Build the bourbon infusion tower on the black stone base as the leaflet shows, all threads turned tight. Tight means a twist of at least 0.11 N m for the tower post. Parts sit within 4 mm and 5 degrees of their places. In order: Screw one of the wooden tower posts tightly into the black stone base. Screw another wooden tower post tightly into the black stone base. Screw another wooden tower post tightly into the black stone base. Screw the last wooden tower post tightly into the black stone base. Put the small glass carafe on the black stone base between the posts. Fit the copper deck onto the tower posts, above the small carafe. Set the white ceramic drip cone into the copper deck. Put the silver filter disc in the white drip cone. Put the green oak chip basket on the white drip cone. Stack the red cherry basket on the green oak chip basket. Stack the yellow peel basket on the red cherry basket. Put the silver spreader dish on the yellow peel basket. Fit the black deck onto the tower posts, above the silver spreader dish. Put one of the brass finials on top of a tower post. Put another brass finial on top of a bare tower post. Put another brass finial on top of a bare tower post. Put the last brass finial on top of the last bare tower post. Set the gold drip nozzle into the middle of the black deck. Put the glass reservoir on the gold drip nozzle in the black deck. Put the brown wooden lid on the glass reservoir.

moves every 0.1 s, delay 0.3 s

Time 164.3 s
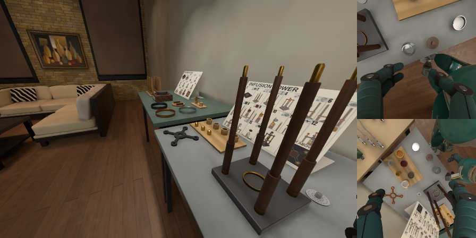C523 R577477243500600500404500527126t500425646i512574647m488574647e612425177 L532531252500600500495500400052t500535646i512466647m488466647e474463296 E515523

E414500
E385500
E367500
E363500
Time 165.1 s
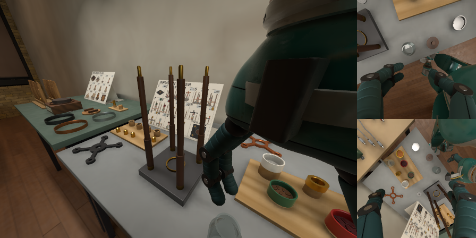C523 R550477291500600500408500460126t500425646i512574647m488574647e619425261 L510531270500600500559500419052t500535646i512466647m488466647e437463267 E477523

hold
hold
hold
hold
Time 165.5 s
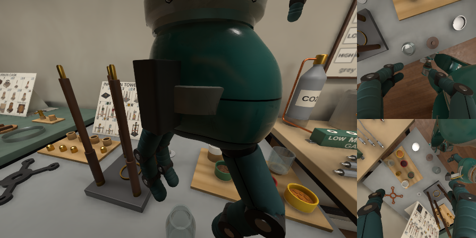C523 R530477304500600500424500435126t500425646i512574647m488574647e604425295 L497531272500600500580500439052t500535646i512466647m488466647e428463249 E460523

hold
L500505506
L500511512
L499520518500503500500
L499526523500506500500
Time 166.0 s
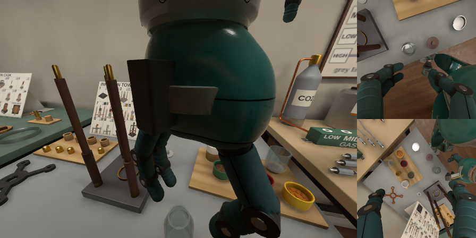C523 R530477305500600500424500435126t500425646i512574647m488574647e604425296 L497531273500600500580500440052t500535646i512466647m488466647e428463248 E459523

L499530522500508500500
L499531518501509500500
L499527510501507500500
L500520504
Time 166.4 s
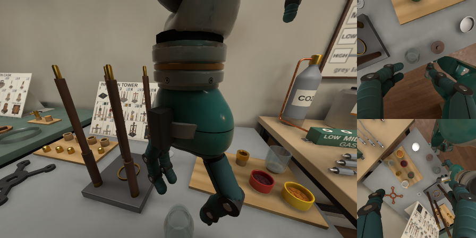C523 R530477305500600500424500435126t500425646i512574647m488574647e604425296 L497541281500600499576500436052t500535646i512466647m488466647e431468250 E459523

L500511501
hold
hold
hold
